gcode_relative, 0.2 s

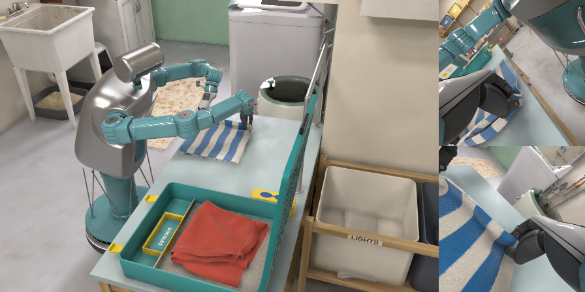R 666 56 815, -1 -6 -100, 17 98 -6, 3, tips 18 42 121, 22 60 125, 4 60 124. L 457 102 817, -2 -10 -99, 17 98 -11, 1, tips 17 -43 120, 20 -60 124, 5 -59 123. Base. Camera 834 -1613 1893, -14 81 -57, 99 15 -4

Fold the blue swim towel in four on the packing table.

T1 G91 G1 X-0.9 Y-2.0 Z0.1 A-0.1 B0.2 C0.0 S0.0
T1 M100 (thumb) 0.1 1.1 -0.4
T1 M100 (index) 0.1 -1.4 -0.4
T1 M100 (middle) 0.4 -1.1 -0.2
T2 G91 G1 X-0.6 Y-2.2 Z-0.3 A0.0 B0.0 C0.0 S0.0
T2 M100 (index) 0.5 1.9 -0.6
